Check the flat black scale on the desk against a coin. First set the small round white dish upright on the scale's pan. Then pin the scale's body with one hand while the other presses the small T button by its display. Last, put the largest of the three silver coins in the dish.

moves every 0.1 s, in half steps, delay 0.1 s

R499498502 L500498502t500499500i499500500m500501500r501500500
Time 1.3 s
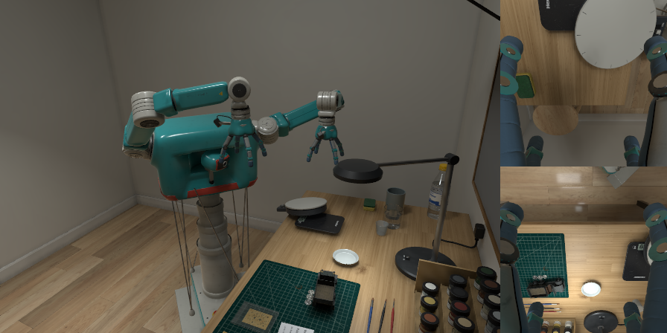C521 R492586496500600499595500532126t500427623i572500623m500572623r428500623e421545499 L571606546500600501405500468126t500573623i573500623m500427623r427500623e591567614

L499504490500502500500t500491500i491500500m500509500r509500500
L497514474500506500500t500488500i488500500m500512500r512500500
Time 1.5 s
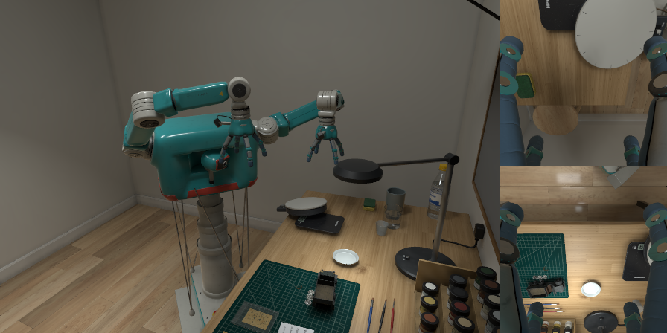C521 R492586496500600499595500532126t500427623i572500623m500572623r428500623e421545499 L571606545500600500405500469126t500570623i570500623m500430623r430500623e591568613

L498526453500510500500t500489500i489500500m500511500r511500500
L500536436500514500500t500492500i495500500m500505500r505500500
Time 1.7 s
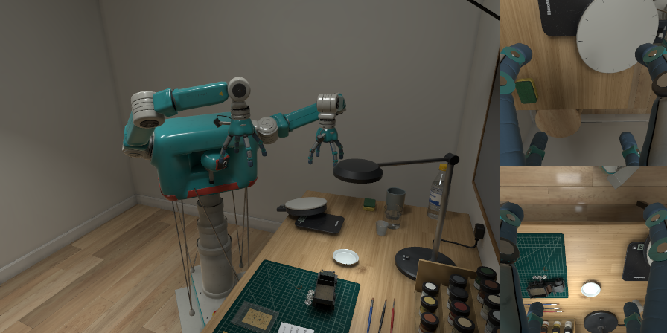C521 R492586496500600499595500532126t500427623i572500623m500572623r428500623e421545499 L571608542500600501404501471113t500563623i563500624m500437624r437500624e592570611

R500496500 L498544426498516500500t500497501i491500501m500509501r509500501
L498546420498516500500t500503500i497500500m500503500r503500500
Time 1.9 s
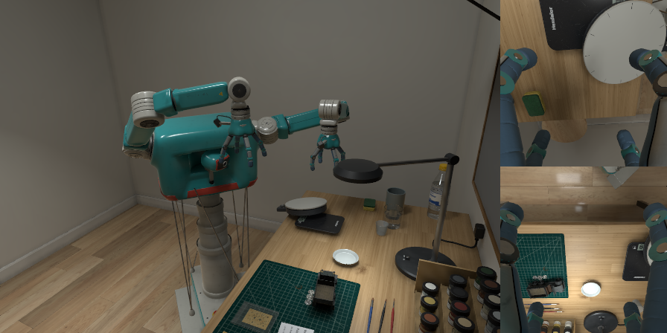C521 R492586496500600499595500532126t500427623i572500623m500572623r428500623e421545499 L571613534500600501403500477105t500559624i560500624m500440624r440500624e595576602

L498548418500518500500t500501499
L497548416500518498500t500498499i500500499r500500499
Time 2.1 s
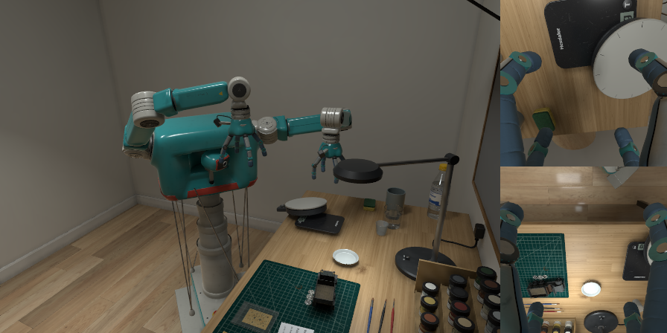C521 R492586496500600499595500532126t500427623i572500623m500572623r428500623e421545499 L571618525500600501401500483103t500560624i556500624m500444624r444500624e595582593

L497548416498518499500t500496500i495500500m500505500r505500500
L500548418498518499500t500487501i480500500m500521500r520500500
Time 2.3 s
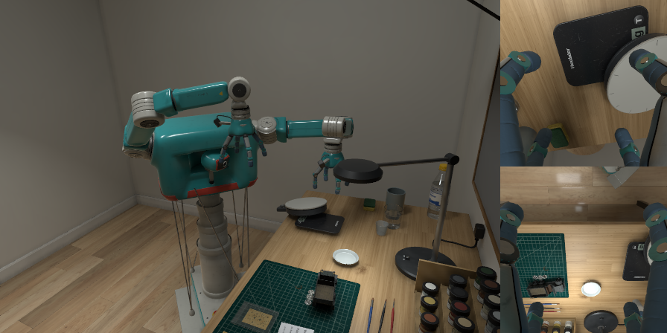C521 R492586495500600499595500532126t500427623i572500623m500572623r428500623e421545499 L570624516500600501401500490102t500558623i556500623m500443624r444500623e594588583

L500548418498518500500t500498500i499500500m500501500r501500500
L498548418498518500500t500501499i505500499m500495499r495500499
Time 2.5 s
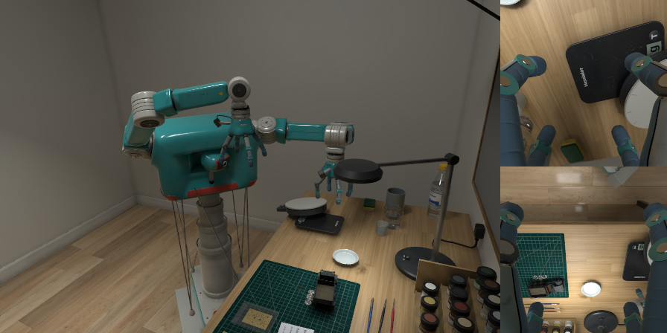C521 R492586496500600499595500532126t500427623i572500623m500572623r428500623e421545499 L570630506500600501400500497086t500552624i547500624m500453624r453500624e592592575

L498548418498518499500i511500499m500489499r489500499
L500548418498518499500
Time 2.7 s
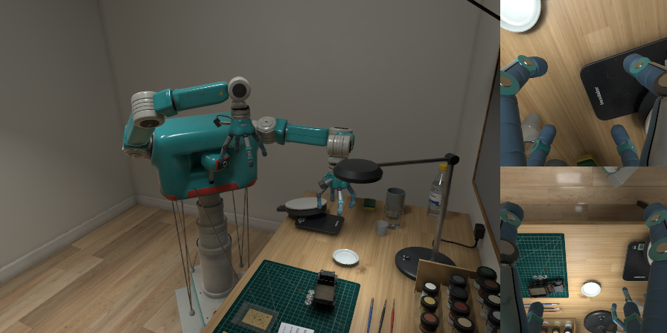C521 R492586496500600499595500532126t500427623i572500623m500572623r428500623e421545499 L570635497500600501400500504094t500555623i552500624m500448624r448500624e589596567

L500548418498518499500t500501500
L499546416498518499500
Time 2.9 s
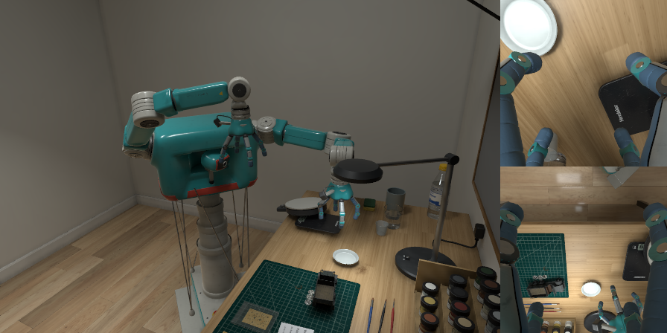C521 R492586496500600499595500532126t500427623i572500623m500572623r428500623e421545499 L570641487500600500401500511099t500556623i556500623m500444623r444500623e585599560

L499546422500516498500
L499544432500514500500
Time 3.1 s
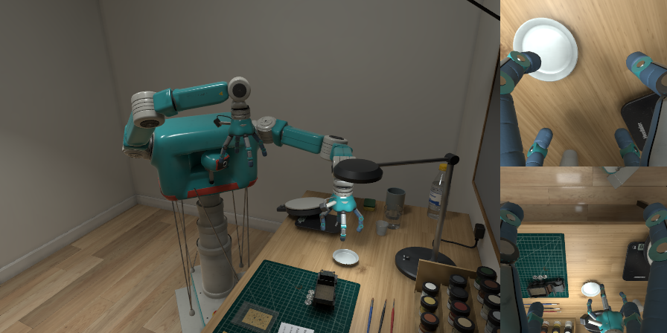C521 R492586496500600499595500532126t500427623i572500623m500572623r428500623e421545499 L569646478500600500402500518099t500557623i556500623m500444623r444500623e579601552

L501536446498512500500
L500526461498508499500
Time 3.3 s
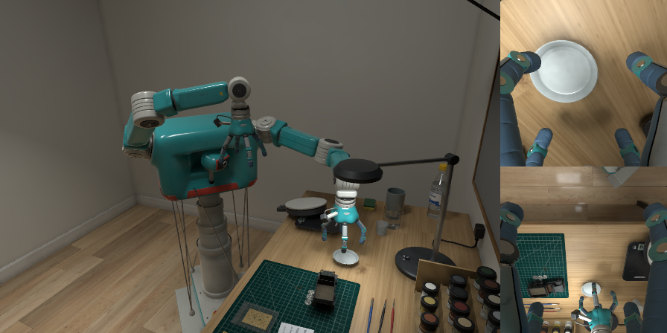C521 R492586495500600499595500532126t500427623i572500623m500572623r428500623e421545499 L569651471499600501403499523100t500557623i556500623m500444623r444500623e573602545

L500514477
hold
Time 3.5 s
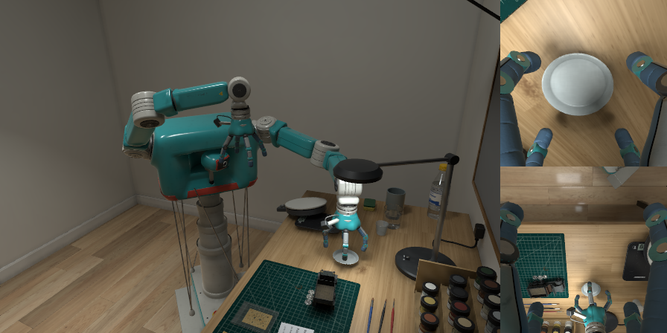C521 R492586496500600499595500532126t500427623i572500623m500572623r428500623e421545499 L569654467500600500403500525100t500557623i556500623m500444623r444500623e568602540

L500498502
hold
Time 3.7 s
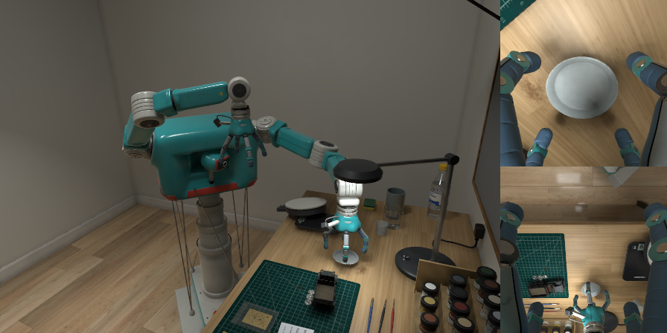C521 R492586496500600499595500532126t500427623i572500623m500572623r428500623e421545499 L569654466500600500403500525100t500557623i556500623m500444623r444500623e567602539

hold
hold
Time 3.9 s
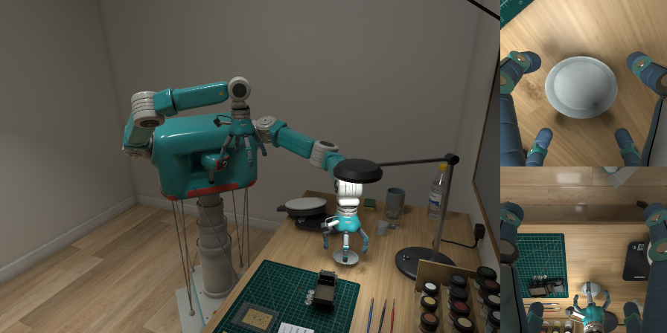C521 R492586496500600499595500532126t500427623i572500623m500572623r428500623e421545499 L569654466500600500403500525100t500557623i556500623m500444623r444500623e567603539

hold
L499494502
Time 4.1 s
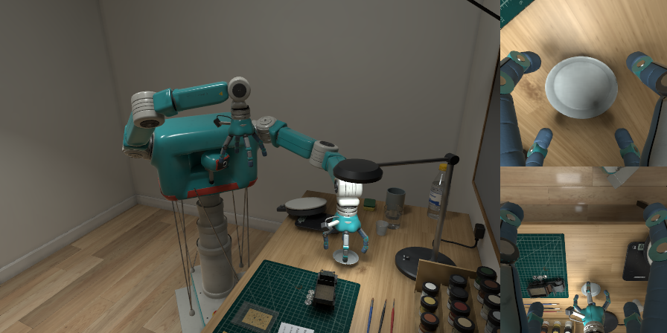C521 R492586496500600499595500532126t500427623i572500623m500572623r428500623e421545499 L569654466500600500403500525100t500557623i556500623m500444623r444500623e567603539

hold
hold
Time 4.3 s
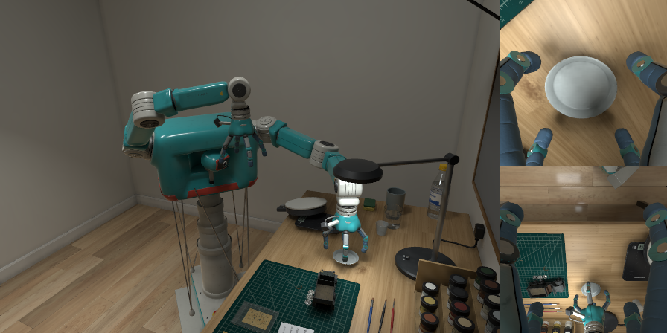C521 R492586496500600499595500532126t500427623i572500623m500572623r428500623e421545499 L569654467500600500403500525100t500557623i556500623m500444623r444500623e567603540

L500498500
L500516502
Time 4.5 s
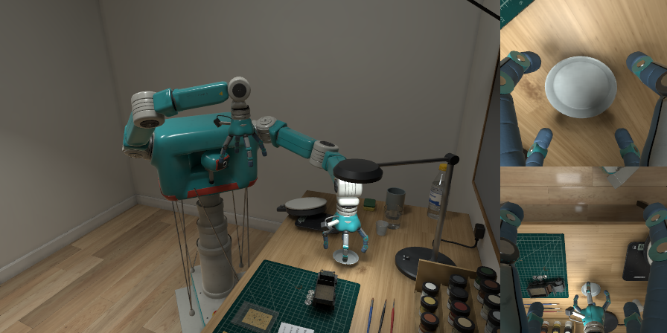C521 R492586496500600499595500532126t500427623i572500623m500572623r428500623e421545499 L569654467500600500403500525100t500557623i556500623m500444623r444500623e567602540

L503532503
L503536503
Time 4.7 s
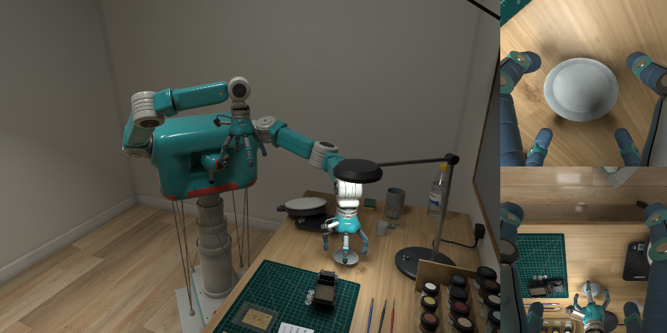C521 R492586496500600499595500532126t500427623i572500623m500572623r428500623e421545499 L569657467500600500403500525100t500557623i556500623m500444623r444500623e567603539

L500530502
L500516502
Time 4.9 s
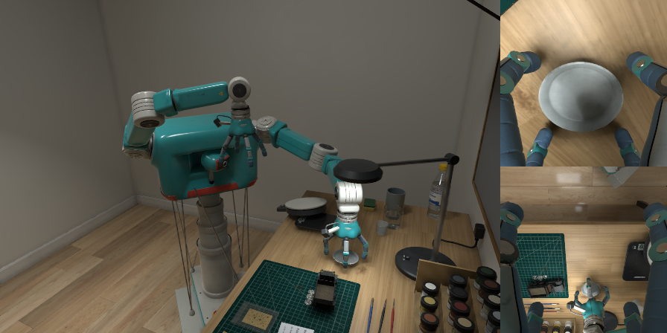C521 R492586496500600499595500532126t500427623i572500623m500572623r428500623e421545499 L570661467500600500403500525100t500557623i556500623m500444623r444500623e566605540

hold
L500496502
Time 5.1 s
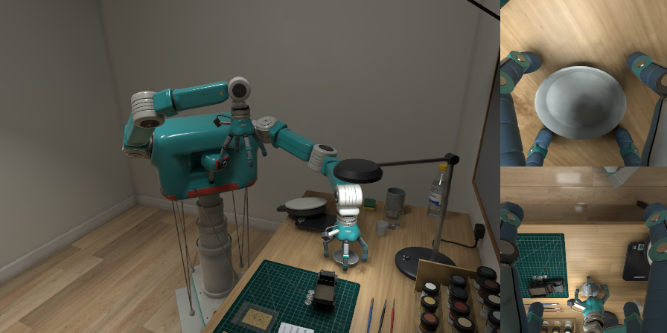C521 R492586496500600499595500532126t500427623i572500623m500572623r428500623e421545499 L570663467500600500403500525100t500557623i556500623m500444623r444500623e566606540

hold
Lt500494500i495500500m500504500r505500500
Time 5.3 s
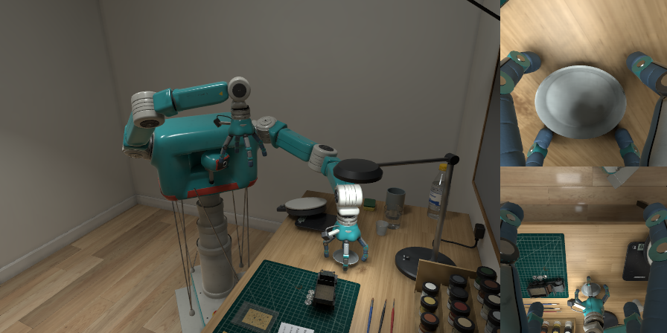C521 R492586496500600499595500532126t500427623i572500623m500572623r428500623e421545499 L570663467500600500403500525100t500557623i556500623m500444623r444500623e566606540

Lt500486500i487500500m500512500r513500500
Lm500512500
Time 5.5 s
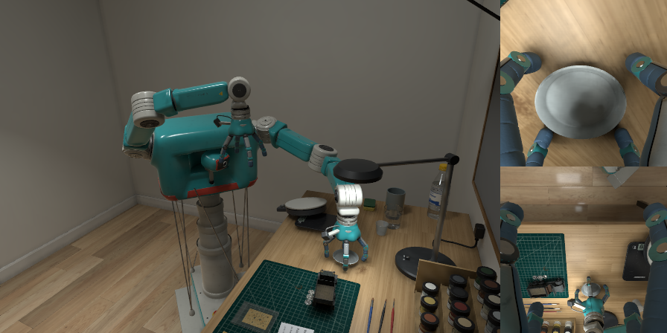C521 R492586496500600499595500532126t500427623i572500623m500572623r428500623e421545499 L570663467500600500403500525095t500554623i555500623m500445623r446500623e566606540

Lt500492500i488500500m500512500r512500500
Lt500497500i488500500m500512500r512500500
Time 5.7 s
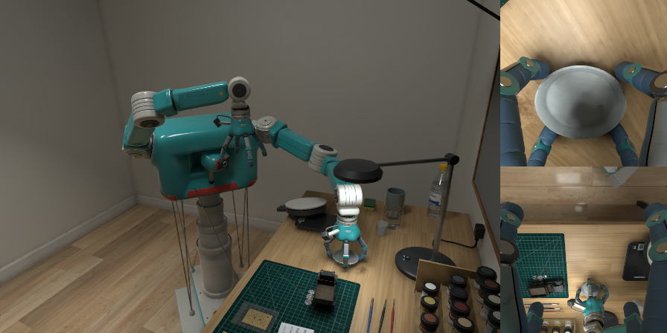C521 R492586496500600499595500532126t500427623i572500623m500572623r428500623e421545499 L570663467500600500403500525077t500544623i546500623m500454623r454500623e566606540

Lt500498500i490500500m500510500r506500500
Lt500495500i501500500m500499500r499500500
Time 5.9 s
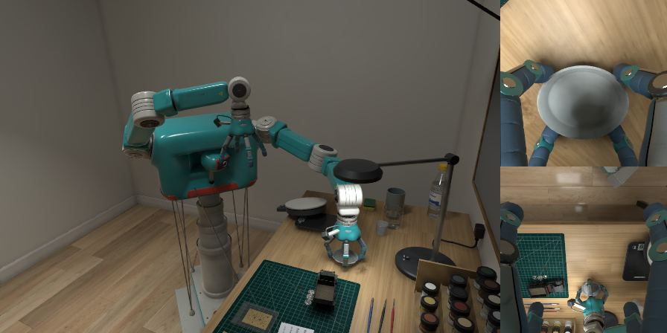C521 R492586496500600499595500532126t500427623i572500623m500572623r428500623e421545499 L570663467500600500403500525072t500544623i542500623m500458623r458500623e566606540

Li493500499m500506499r507500499
Lt500490498i485500497m500514497r516500497
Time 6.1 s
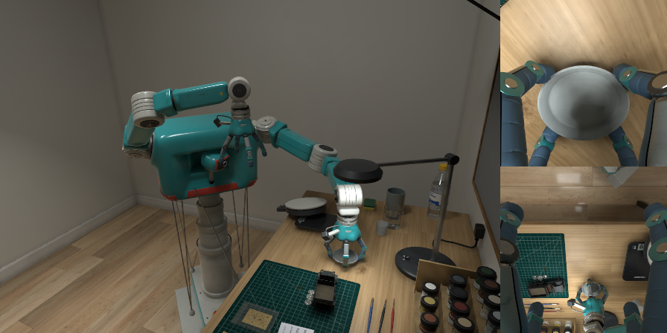C521 R492586496500600499595500532126t500427623i572500623m500572623r428500623e421545499 L570663467500600500403500525072t500543623i542500623m500458624r458500623e566606540

Lt500487497i477500494m500523494r524500494
Lt500487497r522500495
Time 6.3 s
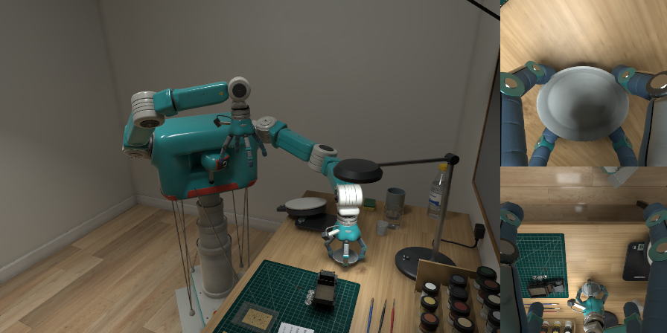C521 R492586496500600499595500532126t500427623i572500623m500572623r428500623e421545499 L570663467500600500403500525069t500541623i541500623m500459623r460500623e566606540

Li480500495m500521495
hold
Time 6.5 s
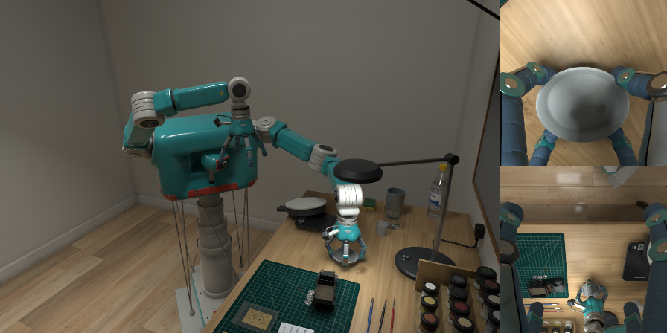C521 R492586496500600499595500532126t500427623i572500623m500572623r428500623e421545499 L570663467500600500403500525067t500541623i540500623m500460623r460500623e566606540

hold
R506506507501502496500 L500478506
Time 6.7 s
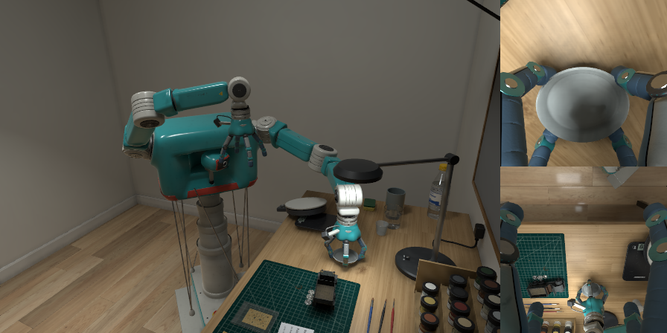C521 R492586496500600499595500532126t500427623i572500623m500572623r428500623e421545499 L570663467500600500403500525067t500540623i540500623m500460623r461500623e566606540

R511516510504506491500 L498458515
R516524513505508488500 L496454540500502500500
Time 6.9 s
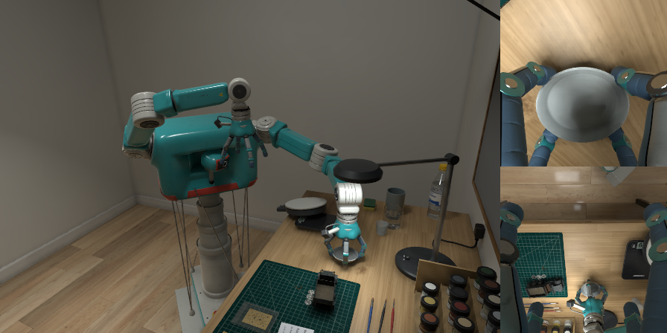C521 R493587496503600500595498531126t500427623i572500623m500572623r428500623e421545499 L570660468500600500403500525067t500540623i540500623m500460623r461500623e567606540

R520532515507508486500 L495460567500504500500
R528538520508510482500 L493464586500504502500
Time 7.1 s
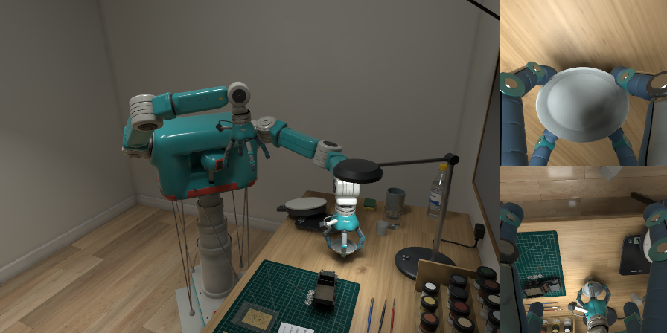C521 R495590497507600502596492527126t500427623i572500623m500572623r428500623e421546498 L569655473500600500403500526067t500540623i540500623m500460623r461500623e572604544

R530542521509514479500 L491468595
R528544522511514479500 L490478599500502502500
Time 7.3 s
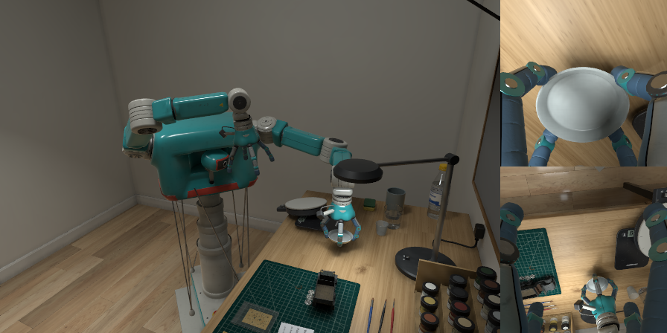C521 R499595500515599505596484523126t500427623i572500623m500572623r428500623e420549496 L569652482500600500404500527067t500540623i540500623m500460623r461500623e579604552

R530546521511512479500e491524482 L492488599500504502500
R530546521509512479500 L494498597
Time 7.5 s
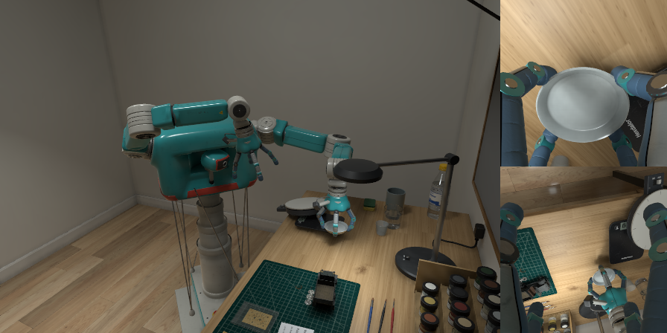C521 R502600502523597508595475517126t500427623i572500623m500572623r428500623e419552493 L568650493500600499404500528067t500540623i540500623m500460623r461500623e586603562

R530546521509514479500 L492504589
R530546521509514479500 L493510570502502500500
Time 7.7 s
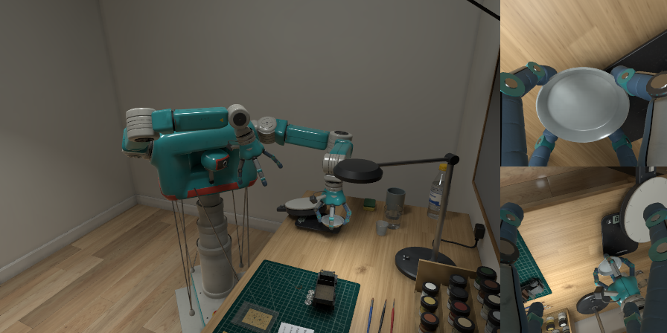C521 R506606504531594510594467512126t500427623i572500623m500572623r428500623e418555492 L568651504500600499404500529067t500540623i540500623m500460623r461500623e590602571

R528542520509512479500 L494514551
R525536518508510482500 L496518532500502502500
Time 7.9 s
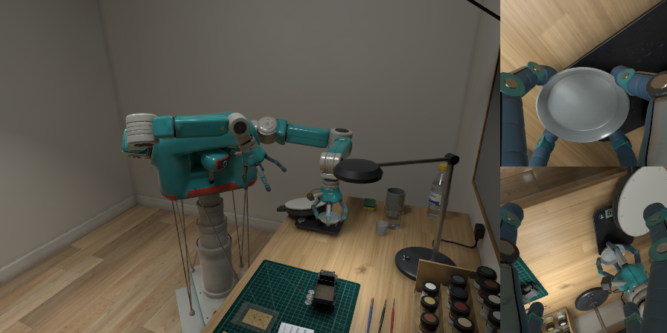C521 R510611506539591512591460506126t500427623i572500623m500572623r428500623e418558490 L567652510501600500405501530067t500540623i540500623m500460623r461500623e592601578

R520530515507510486500 L498520517
R516524513506506490500 L500520506
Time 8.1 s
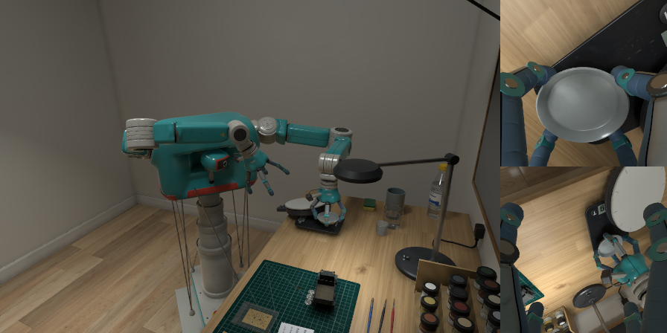C521 R513615508546588513589454501126t500427623i572500623m500572623r428500623e418561489 L567655513500600500405500530067t500540623i540500623m500460623r461500623e593601581

R510516508504504493500 L499518502
R505506505 L499510502
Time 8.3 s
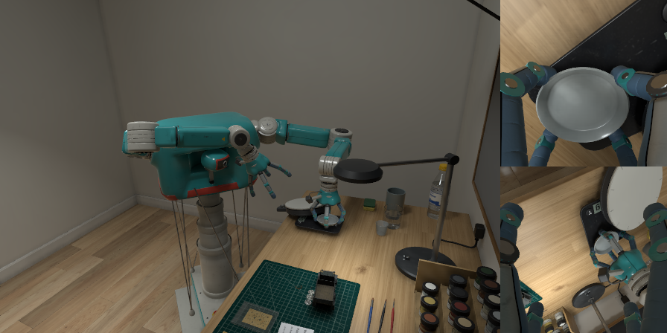C521 R514617509549586514587451498126t500427623i572500623m500572623r428500623e418563488 L567657513500600500405500530067t500540623i540500623m500460623r461500623e593602582

R501500504500500498500
L500496500
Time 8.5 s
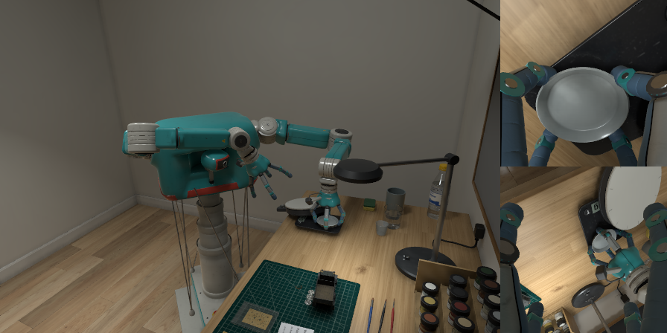C521 R515618510550585514586450497126t500427623i572500623m500572623r428500623e419564488 L567658514500600500405500530067t500540623i540500623m500460623r461500623e593603582

hold
hold
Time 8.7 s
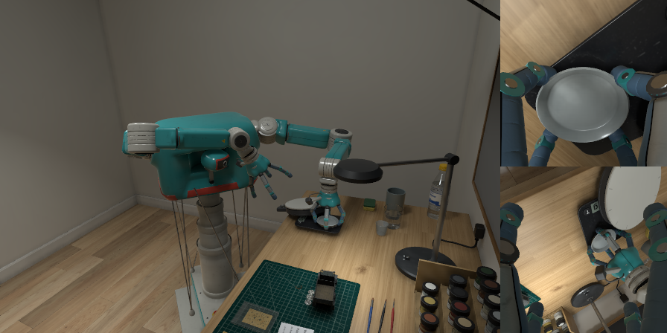C521 R515618510550585514586449498126t500427623i572500623m500572623r428500623e418564488 L567658514500600500405500530067t500540623i540500623m500460623r461500623e593603582

hold
R498494500
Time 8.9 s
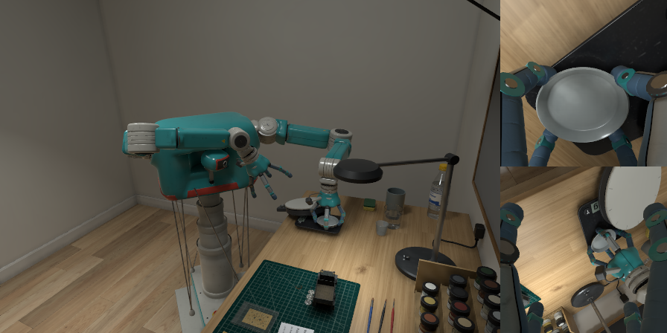C521 R515618510550585514586449498126t500427623i572500623m500572623r428500623e418564488 L567658514500600500405500531067t500540623i540500623m500460623r461500623e593603582

hold
hold
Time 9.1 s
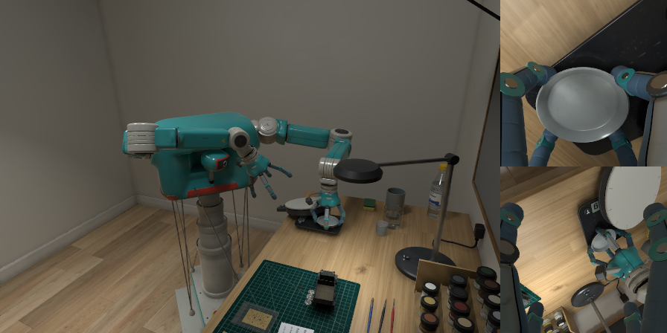C521 R515618509550585514586449498126t500427623i572500623m500572623r428500623e418564488 L567658513500600500405500530067t500540623i540500623m500460623r461500623e593603582

hold
L500500502t500494499i490500498m500510498r511500498
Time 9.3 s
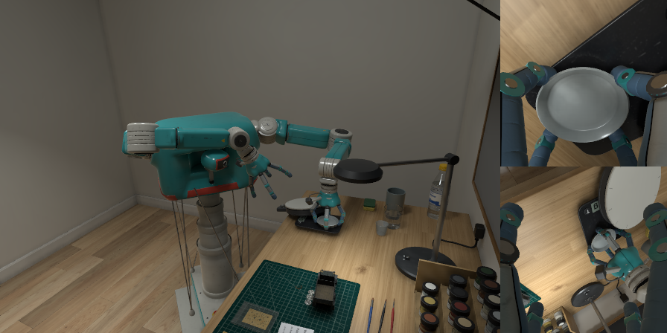C521 R515618509550585514586449498126t500427623i572500623m500572623r428500623e418564488 L567658513500600500405500530067t500540623i540500623m500460623r461500623e593603582

L500502502t500501500i499500500m500501500r501500500
Lt500501500i501500500m500499500r499500500
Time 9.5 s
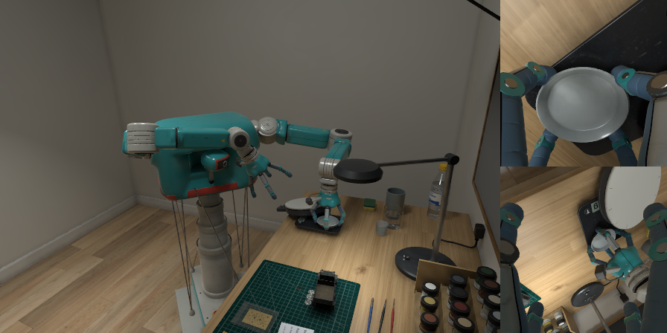C521 R515618509550585514586449498126t500427623i572500623m500572623r428500623e418564488 L567659514500600500405500530068t500541623i540500623m500460623r460500623e593603582

Lt500502500i502500500m500498500r498500500
L498496500t500503500i503500500m500497500r497500500
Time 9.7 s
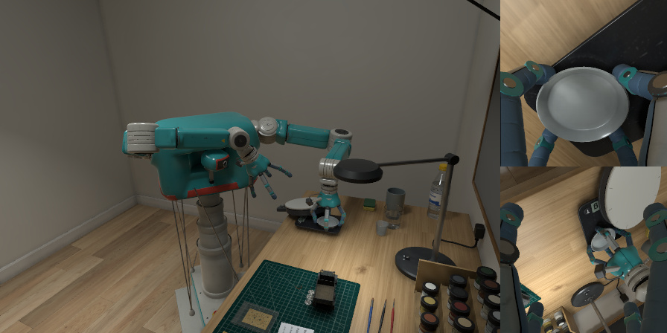C521 R515618509550585514586449498126t500427623i572500623m500572623r428500623e418564488 L567659514500600500405500531071t500543623i542500623m500458623r458500623e593603582

R501498504500502498500 Lt500508500i508500500m500492500r492500500
R508510508502504493500 L499490502i508500500r492500500
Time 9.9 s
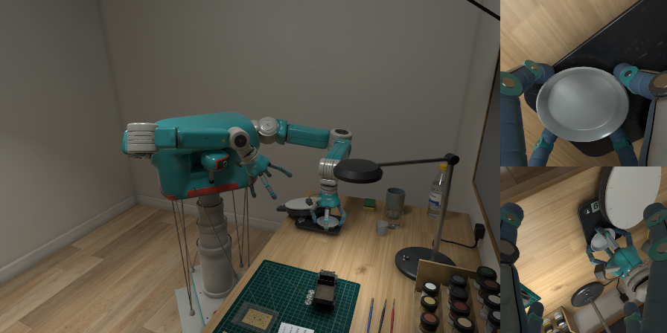C521 R515618510551585514586449497126t500427623i572500623m500572623r428500623e418564488 L567659513500600500405500530075t500544623i543500623m500457623r457500623e593603582

R515522511505508488500 L499484502t500504500i506500500r494500500
R525536516508512483500e508514500 L500480500m500498500
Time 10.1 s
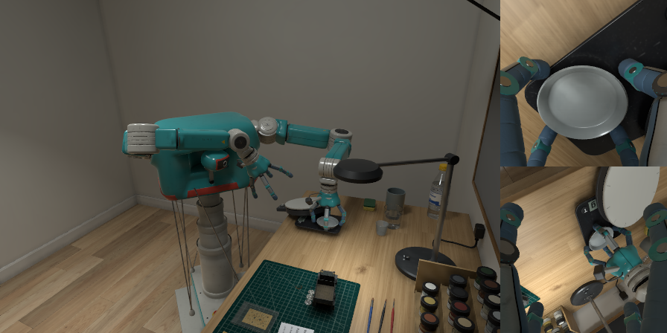C521 R516619510554583514584447495126t500427623i572500623m500572623r428500623e418564488 L567658514500600500405500530085t500550623i548500623m500451623r452500623e593603582

R532546521511514477500 L500478500
R537552524511516472500 L502466501498498500500
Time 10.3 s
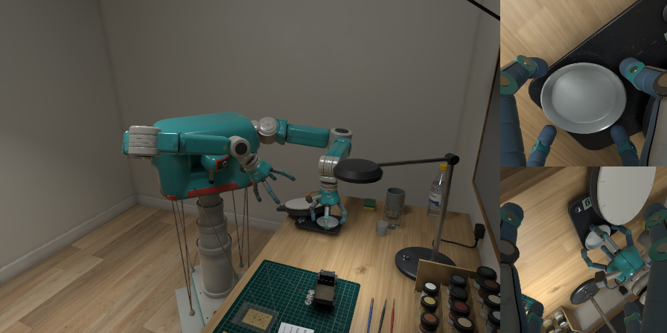C521 R520624512560579514580441489126t500427623i572500623m500572623r428500623e419566487 L567656513500600500405500530086t500550623i550500623m500450623r450500623e593602582

R537556525511518472500 L506456499495494503500
R538554529512516474500e524568498 L512464497488488509500e502486508
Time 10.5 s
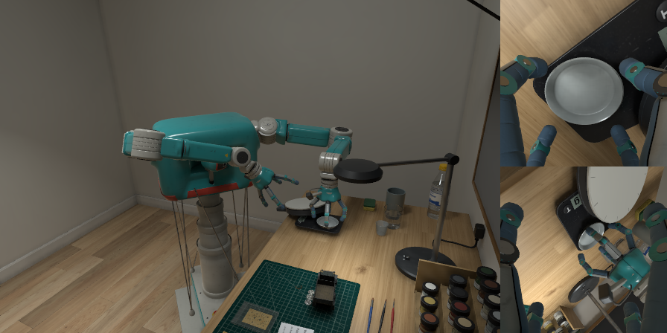C521 R524630515569571513572433481126t500427623i572500623m500572623r428500623e421569488 L567652513499600499404500529086t500550623i550500623m500450623r450500623e594601582

R541548533511512479500e519600495 L515478496483484515500e507494537
R537536525506510484500e521590503 L520484497480482518500
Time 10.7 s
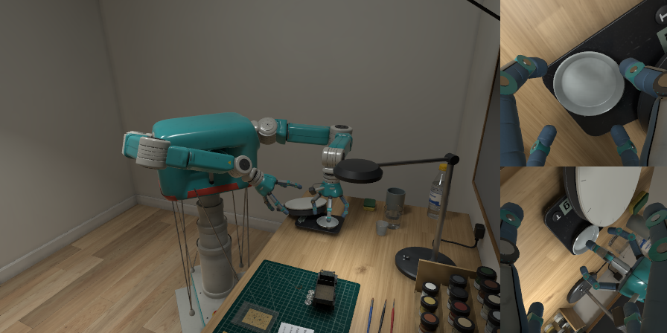C521 R528636518576564513565428474126t500427623i572500623m500572623r428500623e424576488 L569649513495600494403497524086t500550623i550500623m500450623r450500623e594599584

R530520519503508489500 L520484497480482518500
R516508513 L519488495482482517500
